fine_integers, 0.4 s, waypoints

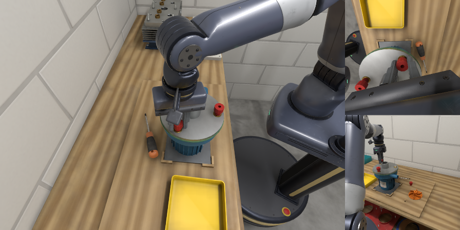R 397 456 212, 0 1 -100, 74 67 0, 25. Base. Camera 262 693 596, 33 -52 -78, -85 -53 0
39707,45560,21211,-12742,-28689,-91,2526,0,0,0

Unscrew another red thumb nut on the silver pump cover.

39686,45588,21043,2189,-31376,-50,0,2,2,1
